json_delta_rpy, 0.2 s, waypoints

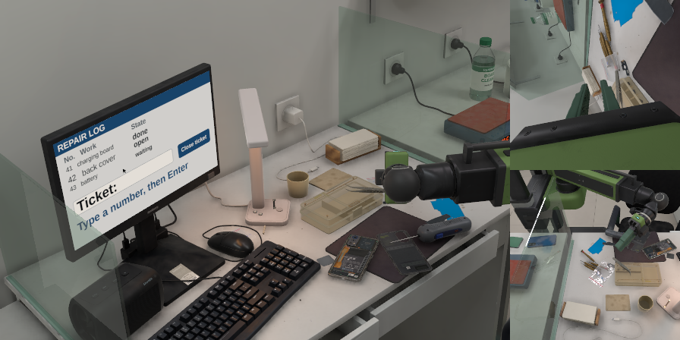R 361 -487 110, -65 -64 -41, 29 29 -91, 24. Camera 1571 524 1010, -54 -68 -49, -76 65 -5

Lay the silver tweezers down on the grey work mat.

{"arm": {"position": {"x": 0.0, "y": 0.0, "z": -27.5}}}
